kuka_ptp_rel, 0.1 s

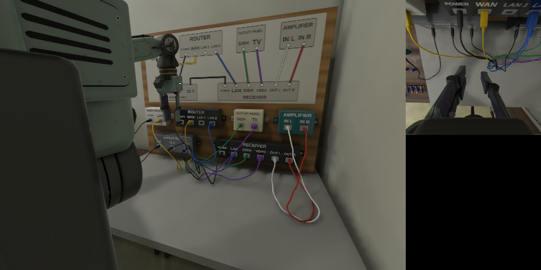R joints -71 112 72 98 -112 -100 -33, 691 138 1026, 7 1 -100, 1 -100 -1, 32. Torso joints 609. Base. Camera 80 -220 1130, 90 35 -25, 35 -94 -2

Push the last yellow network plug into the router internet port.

PTP_REL {A1 -4.10, A2 -0.84, A3 -1.77, A4 3.77, A5 -0.84, A6 -0.57, A7 0.22}
GRIP(34.0)
